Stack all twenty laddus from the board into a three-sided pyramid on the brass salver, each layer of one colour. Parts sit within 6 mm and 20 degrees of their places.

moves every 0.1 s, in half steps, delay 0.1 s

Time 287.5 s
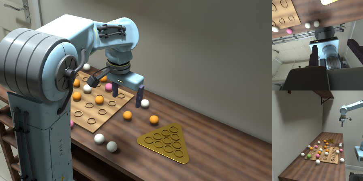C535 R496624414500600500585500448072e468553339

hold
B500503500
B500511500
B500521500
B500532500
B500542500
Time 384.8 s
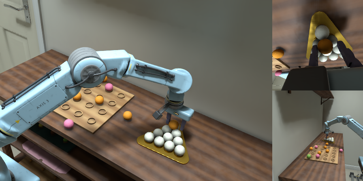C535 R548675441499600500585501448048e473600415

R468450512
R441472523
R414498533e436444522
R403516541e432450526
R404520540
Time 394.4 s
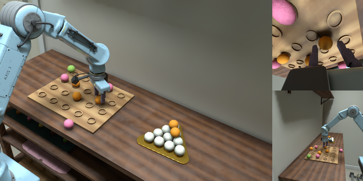C535 R472677480500600500555500417048e425576434

R501516499
R501508499
hold
hold
R500500500500500500485
hold
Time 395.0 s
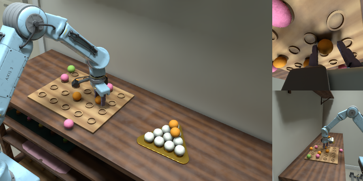C535 R473681480500600500555500417048e426577435

hold
hold
R500500500500500500494
hold
hold
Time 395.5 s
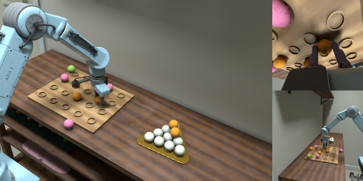C535 R473681480500600500555500417036e426577435

R500482500
R501462499500500500507
R510448494500504500500
R525446486500510500500
R551456470500514500500
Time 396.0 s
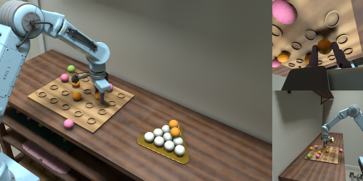C535 R473674479500600500554500416035e425575433

R575472455500516500500e526500487
R587484447499516501500
R587486447500516500500
R589490447500516500500
R589492447500516500500
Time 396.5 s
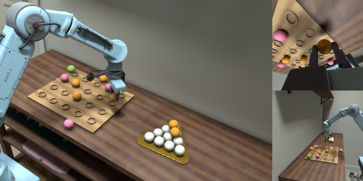C535 R493666468500600500542500409035e432575428

R589494447500516500500
R588494446500516500500
R591496446499516499500
R589498447500516497500
R587500447501516499500
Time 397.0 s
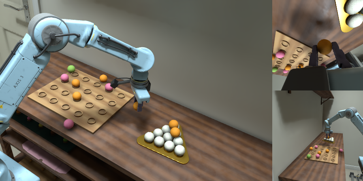C535 R517665453500600500528500404035e447581425

R585502448500516500500
R576502453500516500500
R563502463500516500500
R547502472500514500500
R534504481500510500500
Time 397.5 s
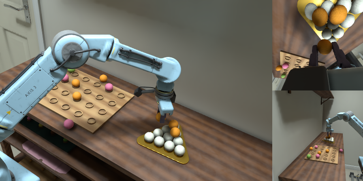C535 R538665440500600500513500401035e462590420

R516500491
hold
hold
hold
R500500500
R500510500
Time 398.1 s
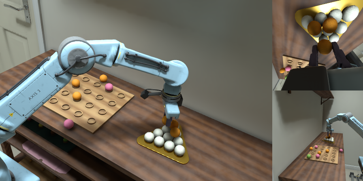C535 R543665437500600500508500400035e465593419

R497530500
R497540500
R499534501
R500524500
R500518500
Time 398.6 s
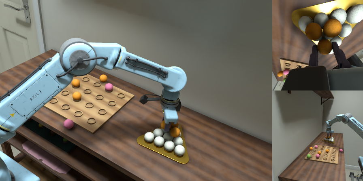C535 R543672437500600500508500400035e466595420

R500512500
hold
R500502500500502500513
hold
hold
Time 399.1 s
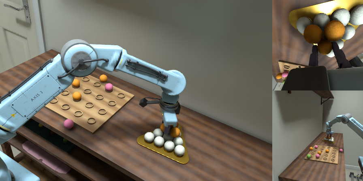C535 R543675437500600500508500400035e467596421

hold
hold
hold
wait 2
R500482503
R497464505500498500500
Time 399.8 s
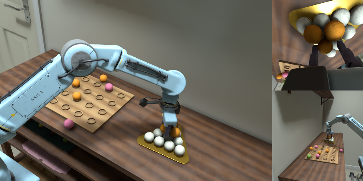C535 R542675437499600500507500400048e467596421

R487448509500494500500
R471448512500490500500
R443464526500486500500
R417486539500484500500
R405498547500482500500
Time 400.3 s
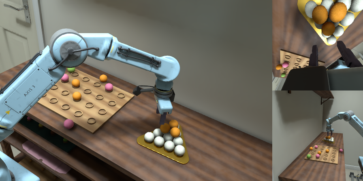C535 R533663442500600500516500401048e460588420

R405502547500482500500
R405504547500482500500e432464517
R404504545500484500500
R405504544499484501500
R407504546499482501500
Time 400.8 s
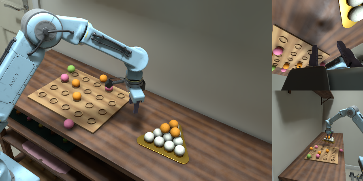C535 R507664455500600501532501405048e442577424

R405508547500482500500
R405508544500484500500
R405508544500484500500
R407510546500484500500
R407510546500486500500
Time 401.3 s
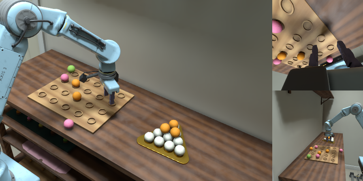C535 R484666466500600500545500411048e427571425

R407512546499488501500
R410512546499490501500
R410514546500492500500
R421512538
R436512530
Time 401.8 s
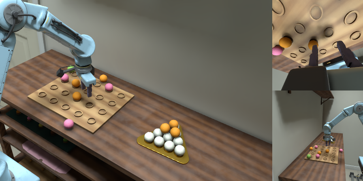C535 R456669480500600500555500416048e415569428

R455508524
R468506518
R484502509
R494502502501498501500
hold
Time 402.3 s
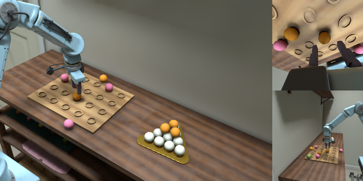C535 R447671485500600500555500416048e410569431

hold
R500518500
R501538499
R503540500
R501530499
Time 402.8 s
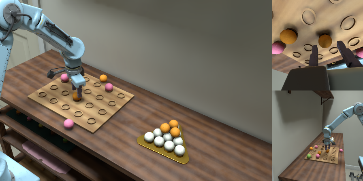C535 R447677484500600500555500417048e411571432

R501520499
R501514499
R501508499
R500504497
hold
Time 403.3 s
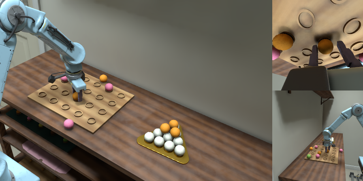C535 R448681484500600501555501417048e413573435

hold
R500500500500500500485
hold
hold
hold
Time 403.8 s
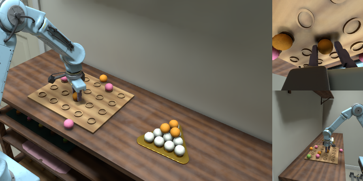C535 R448681484500600501555501417037e413573435

hold
hold
R500482500500500500496
R501462499
R512448492500496500500
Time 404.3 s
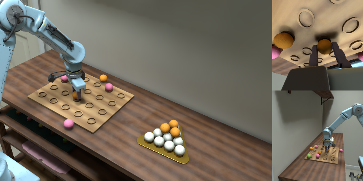C535 R448678484500600501555501417035e412572434

R528444483500492500500
R554458465500490500500
R577476451499488499500
R587486444500488500500
R588490443500488500500
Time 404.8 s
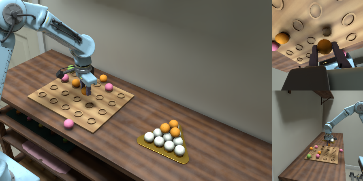C535 R461668475500600500562500422035e416568426

R588492443499488499500
R590492444499488499500
R588492443500488500500
R590494441500488500500
R591494443500488500500
